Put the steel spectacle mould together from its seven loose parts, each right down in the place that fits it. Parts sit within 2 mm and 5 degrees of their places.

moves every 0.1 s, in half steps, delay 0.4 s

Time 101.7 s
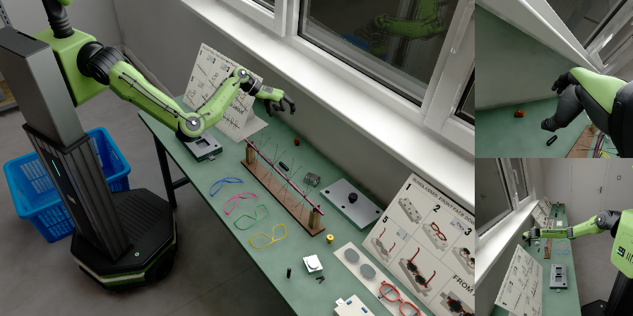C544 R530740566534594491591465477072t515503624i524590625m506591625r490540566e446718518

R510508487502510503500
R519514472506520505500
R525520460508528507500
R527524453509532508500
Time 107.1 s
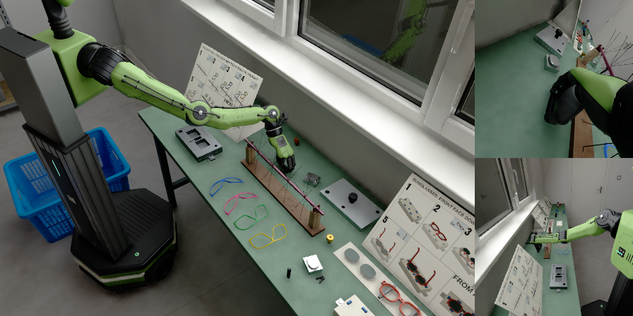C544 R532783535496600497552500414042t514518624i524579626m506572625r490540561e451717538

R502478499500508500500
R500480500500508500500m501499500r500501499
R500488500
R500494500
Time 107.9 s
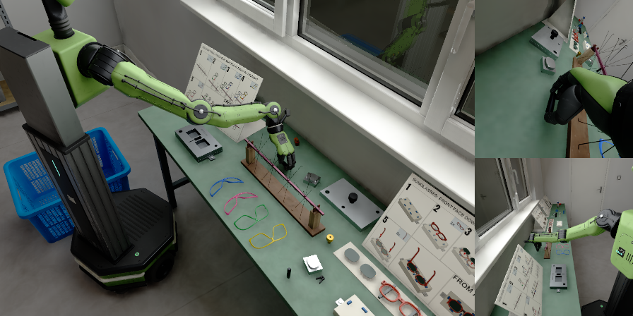C544 R533779535496600498547500412042t515519624i525580625m506572624r490542557e452716538

R501438502500518500500
R503414508499516498500
R501414514496508495500
R498428527495492491500
R494450538491476489500
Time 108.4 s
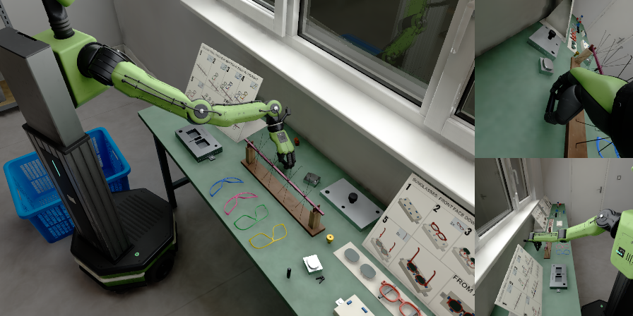C544 R533775535496600498543500410042t515519624i525580625m506572624r490543556e452715538

R487466545491468489500
R481470548491466489500
R473474549493466491500
R464474551493466491500
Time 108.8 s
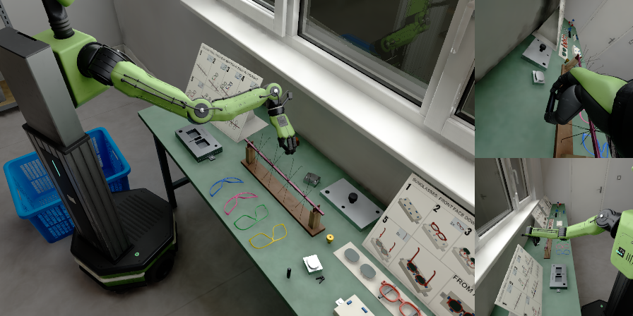C544 R533759539501600495543495410042t515519624i525580625m506572624r490543556e453713535

R455476553494466492500
R449478552494466492500
R441482551495464494500
R435482550494464495500
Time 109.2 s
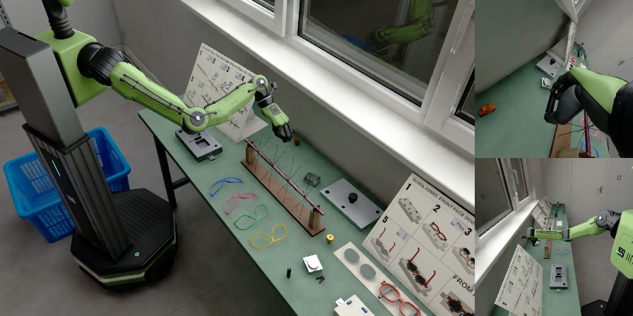C544 R529753548510599490562486423042t515519624i525580625m506572624r490543556e449718528

R427482549495464496500
R423484545495466496500
R422486540496468498500
R426488532497470500500
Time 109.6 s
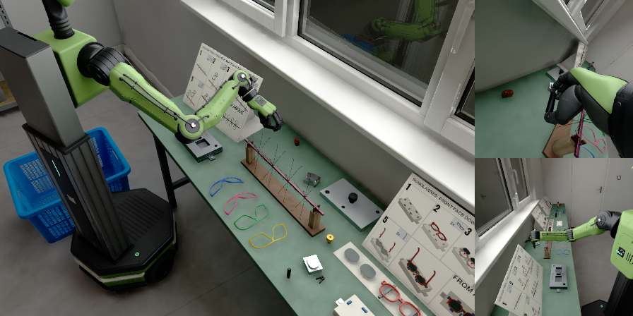C544 R518749558519598489579478442042t515519624i525580625m506572624r490543556e444721521

R438492525499476498500
R454494518500482500500
R473496511500490500500
R489500506
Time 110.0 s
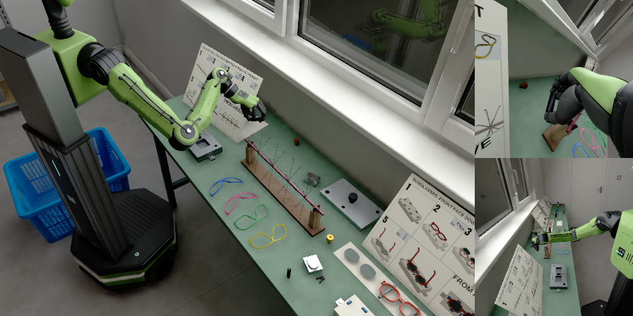C544 R502745567524597491589474463042t515519624i525580625m506572624r490543556e440723514

hold
hold
hold
hold
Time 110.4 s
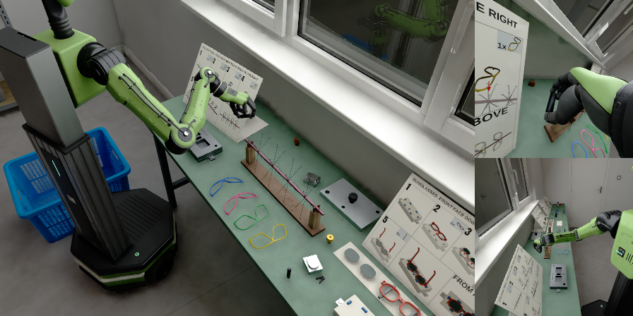C544 R494744569526596493593473474042t515519624i525580625m506572624r490543556e438723510

R498498501
hold
hold
Rt504516497i497486498m501500500
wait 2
B497500500
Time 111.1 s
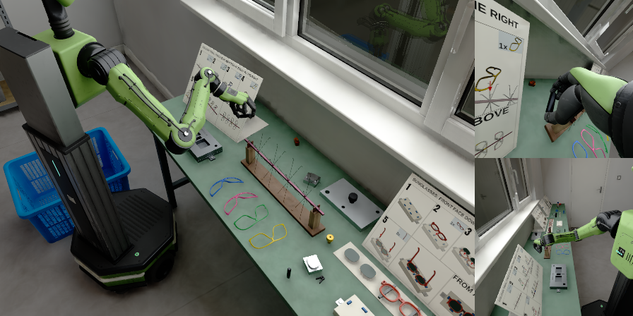C544 R494744570526596493593474474042t515519624i525580625m506572624r490543556e438724510

B489500501
Rt501516497 B476500501
R498498497500500500500 B463500500
B452500500
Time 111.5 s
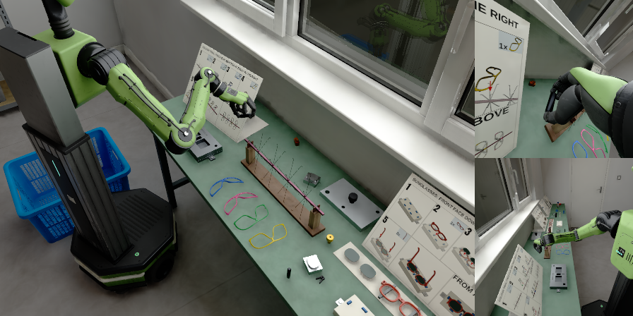C544 R494744570526596493593474474042t517519624i524580625m506572624r490543556e438724510

B444500500
R497498500 B438500501
B434500501
B432500501
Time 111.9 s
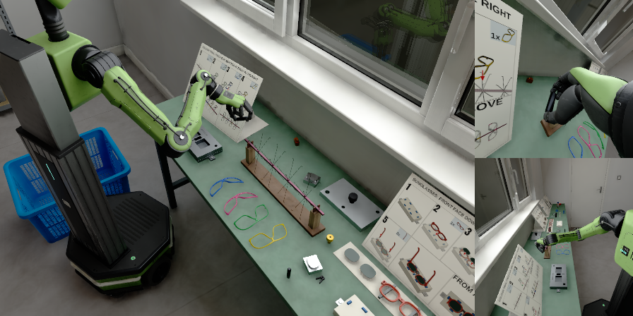C544 R489745563525597493593474474042t516519624i524580625m506572624r490543556e432724504

B434500501
B438500501
B445500501
B454500500
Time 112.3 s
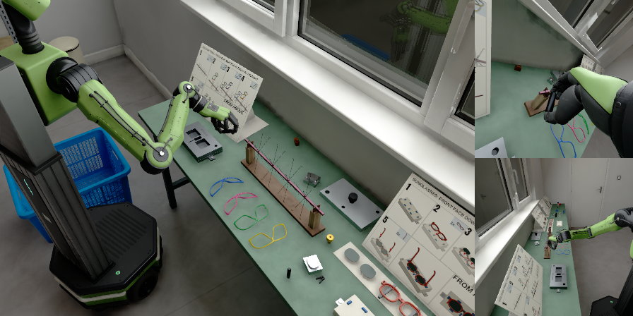C544 R474744543525597493593474474042t516519624i524580625m506572624r490543556e418724484

B465500500
B478500500
Rt500516497 B490500500
hold
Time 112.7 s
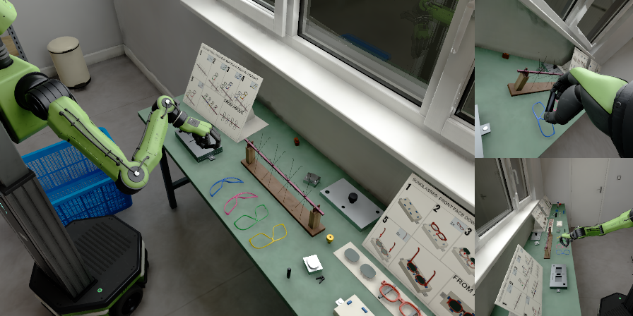C544 R459744522525596493593474474042t516519624i524580625m506572624r490543556e403724463

hold
hold
hold
R507522515501498507500
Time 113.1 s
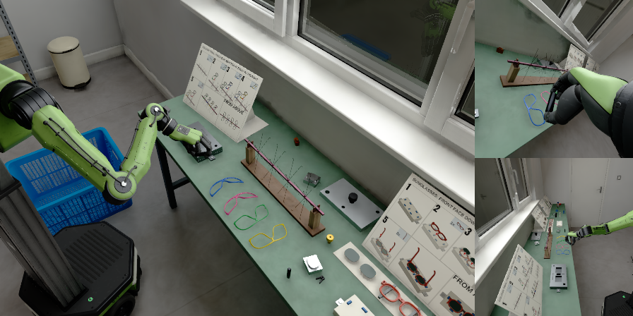C544 R453744514525596493593474474042t516519624i524580625m506572624r490543556e397724455

R516548533501496517500
R518566549500492523500t503516497
R514572557501490524500
R509578557502486522500
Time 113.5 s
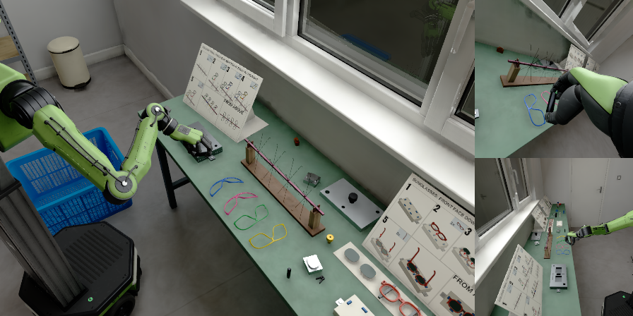C544 R453744514525597493593474474042t514519624i524580625m506572625r490543556e397724455

R504580550501482517500
R501574530500482510500
R498566514501482504500
R497554502500486500500
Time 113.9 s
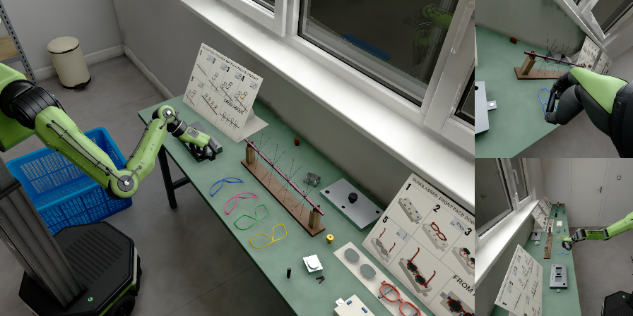C544 R456757523511599494597488479042t514519624i524580625m506572625r490543556e393732467

R496540498502490499500
R499520498
R500508500500498500500
hold
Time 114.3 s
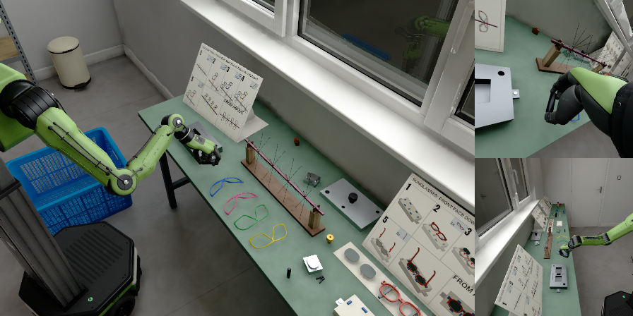C544 R456772530503600495600497491042t515519624i524580625m506572625r490543556e389738473

R498498501
hold
hold
hold
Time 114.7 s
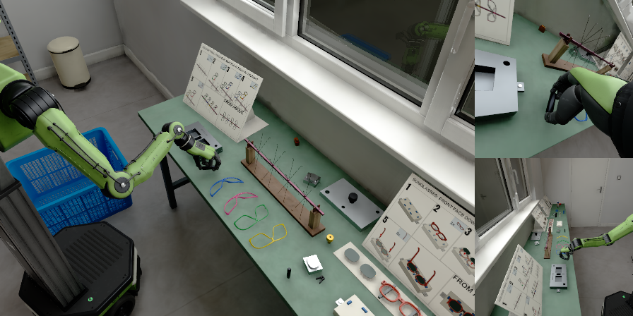C544 R456778530503600496600497496042t515519624i524580625m506572625r490543556e387739472

hold
Rt504516497m501500501
hold
hold
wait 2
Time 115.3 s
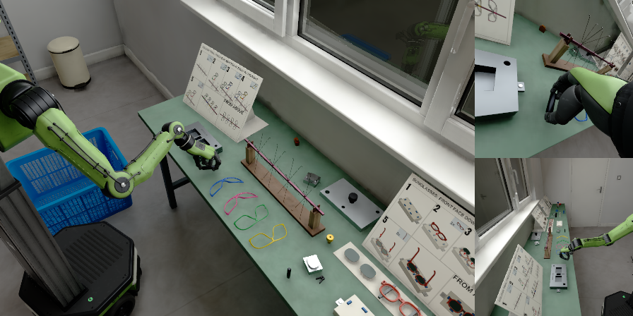C544 R456778530503600496600497496042t515519624i524580625m506572625r490543556e387739472

R500498500
R500496500
hold
Rt501516497
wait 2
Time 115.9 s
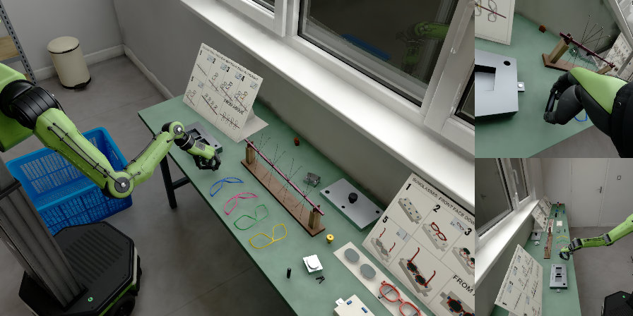C544 R456778530503600495600497496042t516519624i524580625m507572625r490543556e387739472

R500500500500498500500
R502502499
R500512497500496500500
R500520497502496499500
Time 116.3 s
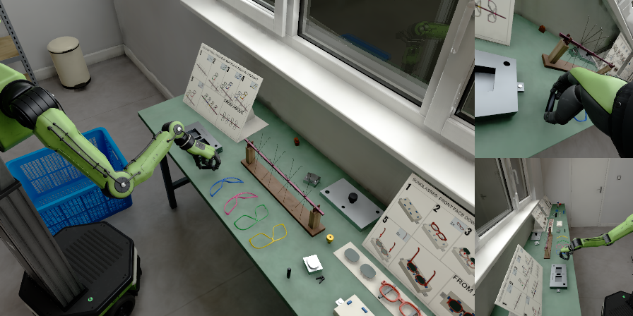C544 R456777530503600495600497496042t516519624i524580625m507572625r490543556e387739472

R499524498502494499500
R498520501
R498514501501498502500
hold
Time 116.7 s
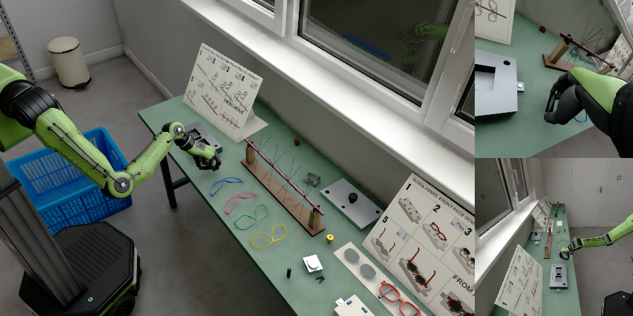C544 R456778530503600495600496497042t516519624i524580625m507572625r490543556e387739472

hold
hold
Rt502512498i498489499
Rt501504500i499496500
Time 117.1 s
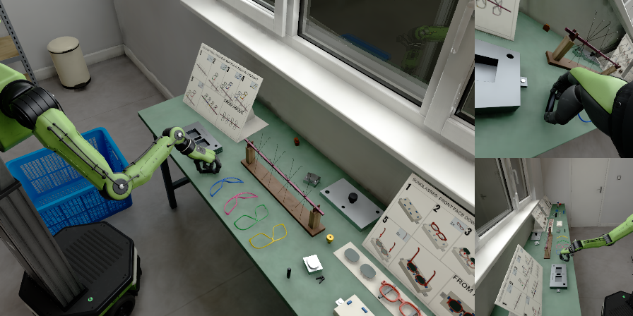C544 R456782530504600496600496500042t515519624i524580625m507572625r490543556e385739471

Rt500499500i500501500m500501500
Rt500497500i500502500m500502500
Rt500496500i500503500m500504500
Rt500495500i500503500m500505500
Rt501486500i500510499m500515499r500498504
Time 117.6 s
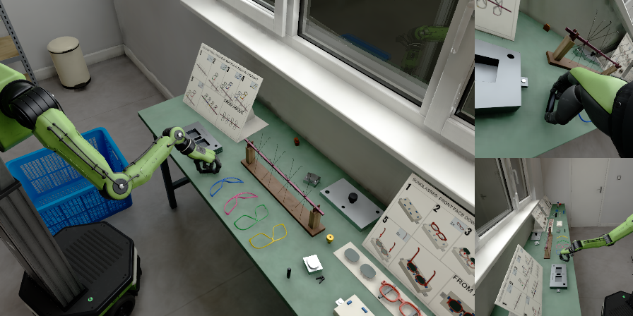C544 R456782530503600496600497500043t515519624i524581626m507572626r490543556e385740471

Rt501484500i500507500m500513500r500499505
Rt501484500i500503500m500509500r500499506
Rt501489500i500497500r500499506
Ri500497500
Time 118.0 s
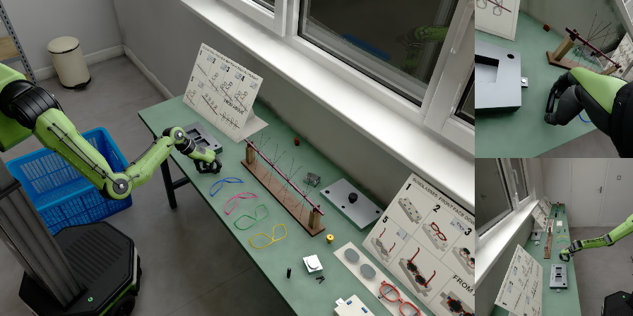C544 R456783530503600496600497500048t514517624i524584626m507576626r490543556e385740471

Rt500498500r500499503
Rt500501500
Rt500503500r500500501
Rt500504500
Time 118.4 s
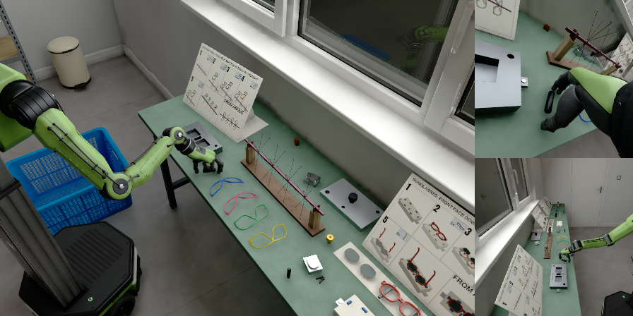C544 R456783530503600496600497500074t515501624i524590625m507589626r490541563e385740471

R502498499t500505500
R502490499t499505500e500486500
R502474499t499505500e499470498
R502456499e502456499
R500446497e502452499
R500440500e503450498
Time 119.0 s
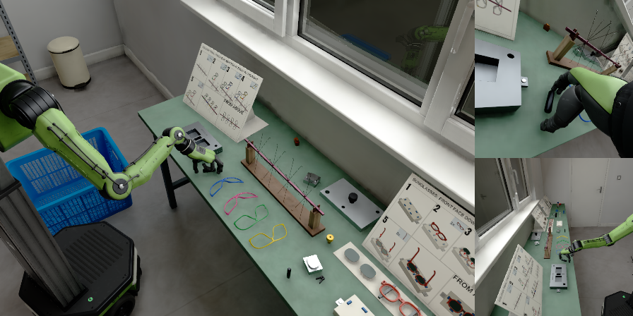C544 R456782530503600496600497500072t516502624i524588625m507589626r490540566e385740471

R500444500e502452499
R500452500e500454500
R502464499e498456501
R500480500e498470501
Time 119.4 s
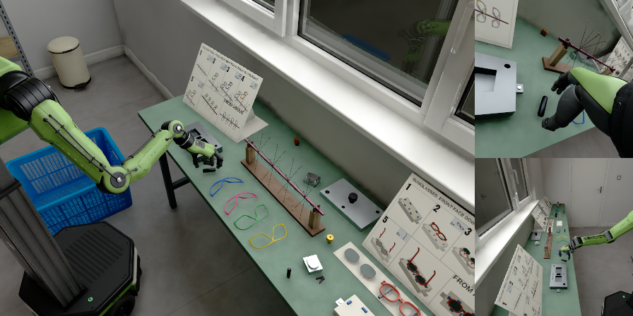C544 R456773530504600496600496500068t515505624i524588625m507589626r490540566e385732471

hold
hold
hold
R500498500
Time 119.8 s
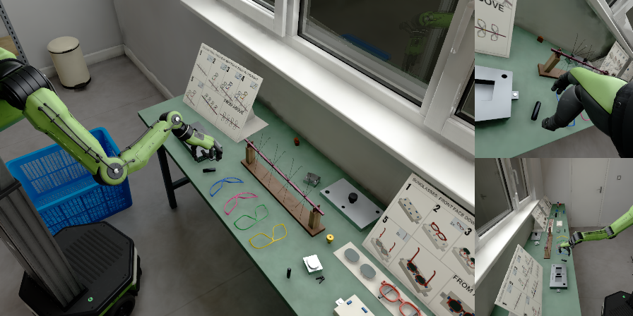C544 R456764530503600496600496500068t515505624i524588625m507589626r490540566e386722471

hold
Rt500499500i499502500m499498499
Rt500495501i497507501m498483494
Rt500488501i494512500m498465478
Rt501485499i494514498m500462461
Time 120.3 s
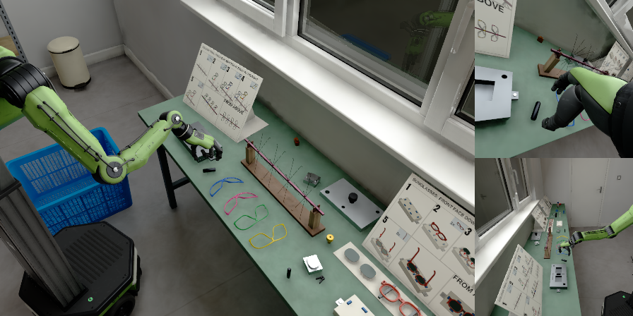C544 R456764530503600496600497500068t515505624i524588625m507589626r490540566e385720471

Rt500488498i494510497m502473461
Rt500494498i497505498m501489476
hold
Rm500499494
Rm500500495
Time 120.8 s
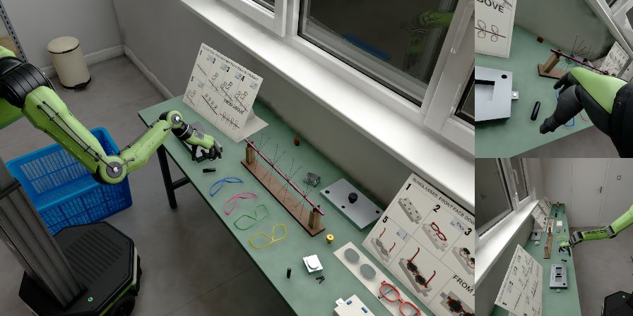C544 R456764530503600496600497500068t515494625i518601625m505554603r490540566e385720471

hold
hold
hold
hold
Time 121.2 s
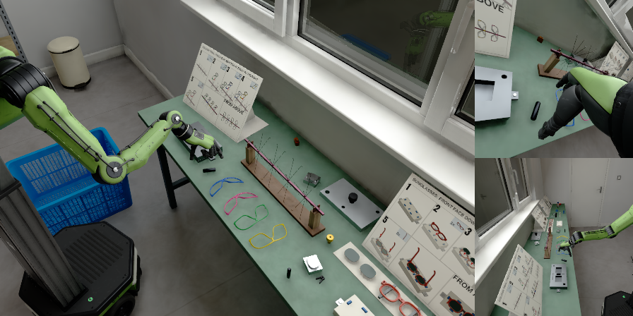C544 R456764530503600496600497500071t515488623i515605623m506543578r490540566e385720471

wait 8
R497502490501510502500t500508502i499492502
R494506479505522504500t500515501i499483499
R491508472510530503500t500516497i500483496
R490508467511534501500t500512494i500487490
R490508465510538503500t500511488i501488485
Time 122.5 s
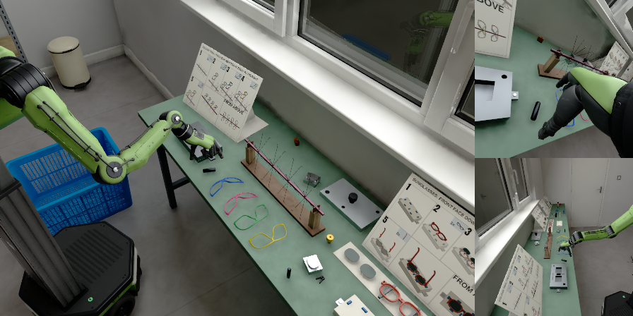C544 R456764530503600496600497499071t515488623i515605624m506543575r490540566e385720471

R490510465508538501500t501510486i501489488
R490508465508538501500t502512488i502490493
R492506463509538498500t502511494i501495499
R492504463508538497500t500504498i500499499m500500499
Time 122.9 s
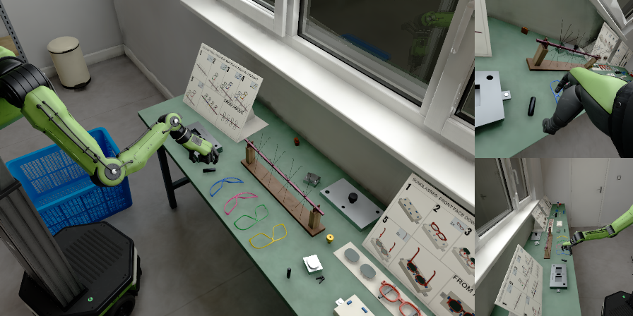C544 R454766524502600503597499477042t515507620i515584617m506543575r490540566e385720468

R492504463508538497500t500502500i500497500
R490504462506538495500t500501500
R490502462506538495500t500502499
R492500461505538494500t500503500m500500501
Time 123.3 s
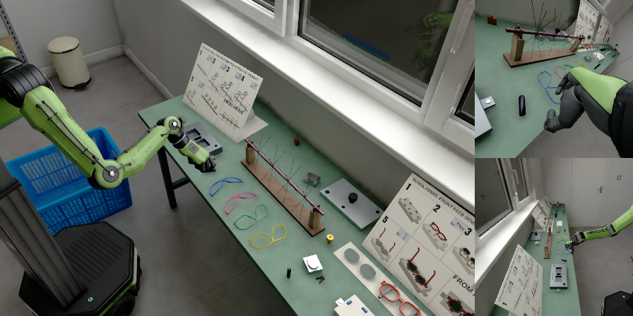C544 R452767517503600509587501452022t517521607i517572608m506543575r490540566e384719465

R492500461505538491500t500503499i501496499m501500500
R492498461505538491500t500501500i500499500
R490498462504538489500t500501499i500498499
R490496462504536489500t500499500i499502500
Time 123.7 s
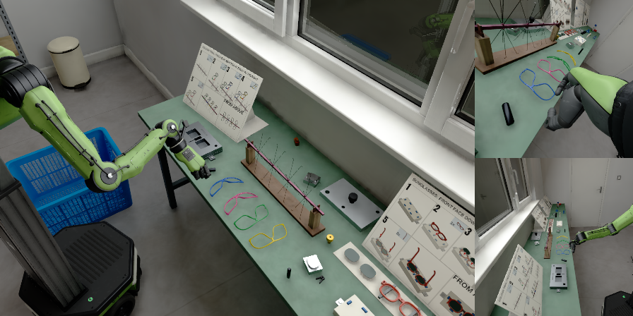C544 R451768509510599512571502430019t517522606i517570608m506543574r490540566e384718461

R491496459503536488500m499500500
R491494459503536488500
R491494459502536486500
R489492460502536486500
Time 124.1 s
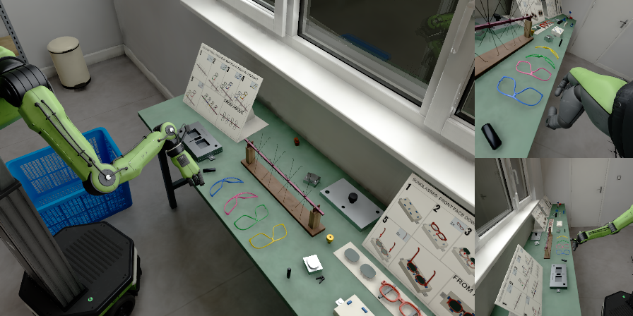C544 R449768501520597512549501413016t517525606i517568607m507543574r490540566e383717458

R489492460502536483500
R489490460501536482500
R488490459501534482500
R488488461499532483500
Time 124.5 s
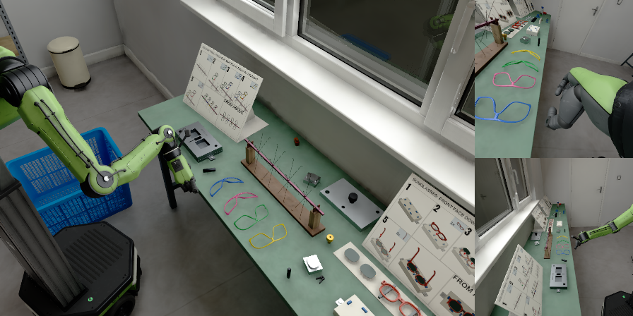C544 R448766492532594507526499403018t517524606i517570608m506543574r490540566e383716454

R489488466499528483500
R492490473499522486500
R494492479500518490500
R497496490
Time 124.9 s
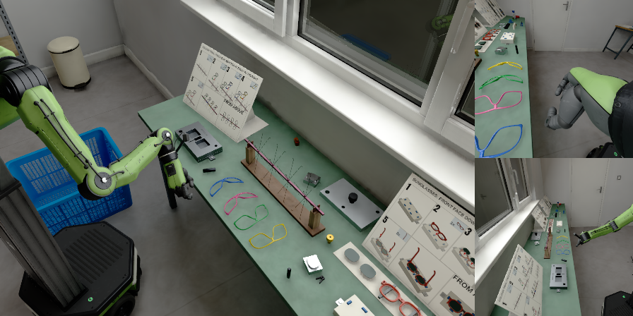C544 R446764484545589499501498400018t517524606i517570608m506543574r490540566e382715451

R499498496499504498500
hold
hold
B500500501
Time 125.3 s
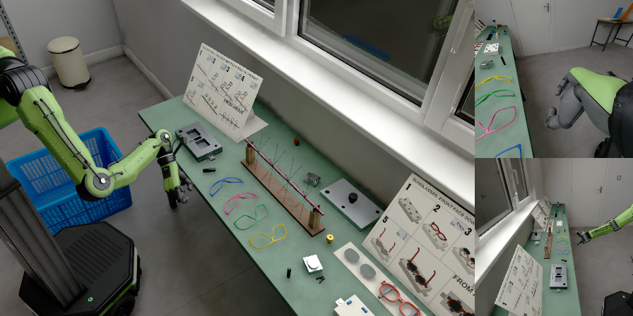C544 R444762478552585491485499401018t517524606i517570608m506543574r490540566e382714449

B502500510
B506500527
R500500503 B511500545
B514501558
R501500504 B516501565
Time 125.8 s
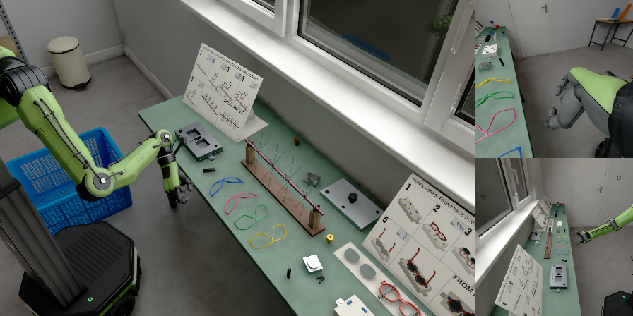C544 R445762478552585491485499401018t517524606i517570608m506543574r490540566e382713449

R500498503 B516501565
B514501556
B510500543
R499500498 B506500524
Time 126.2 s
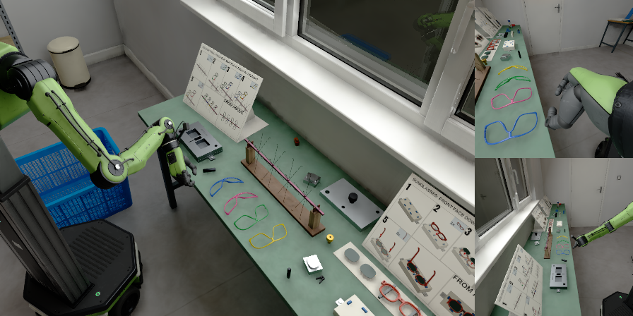C544 R448762502553585498498499400018t517524606i517570608m506543574r490540566e389714462

hold
R499500496
hold
R500500500
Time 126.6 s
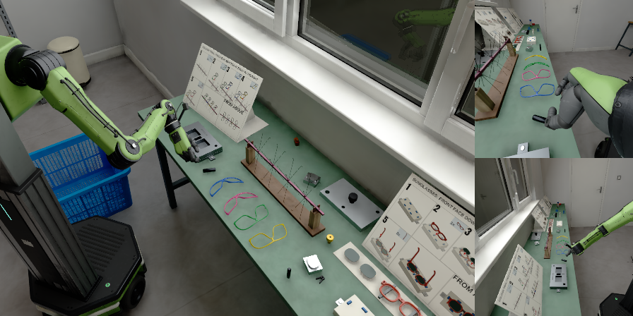C544 R449762530552585505513498401018t517524606i517570608m506543574r490540566e397714483

hold
hold
hold
R500504500
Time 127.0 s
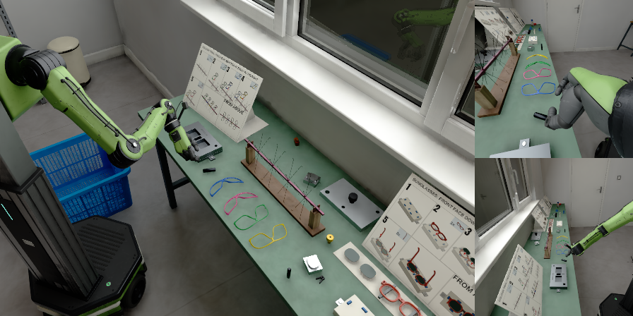C544 R448762530553585506513499401018t517524606i517570608m506543574r490540566e397713485

R500518500e500518500
R498534501e500536500
R498542501e500546500
R501536502e500538500
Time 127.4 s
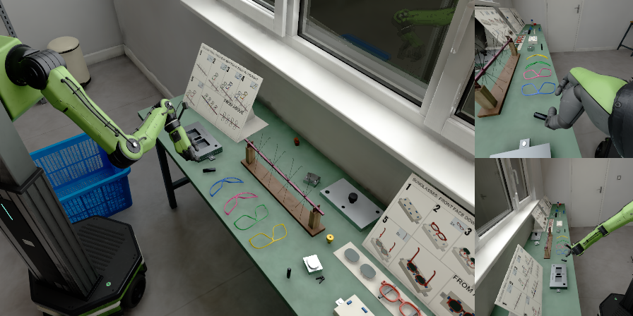C544 R449762530553585506513499401018t517524606i517570608m506543574r490540566e397713485

R500522500e500524500
hold
hold
hold
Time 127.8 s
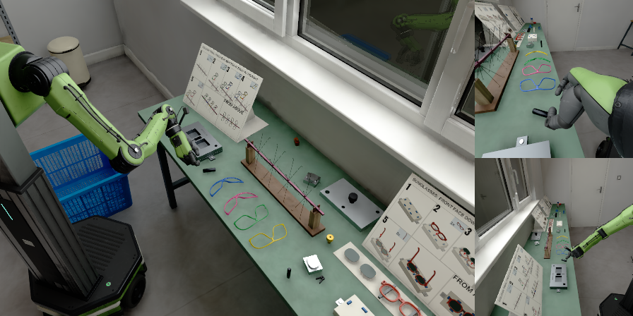C544 R448769530553585506513498401018t517524606i517570608m506543574r490540566e397719485

hold
R500514503501500502500
R500528503504502505500
R500530503
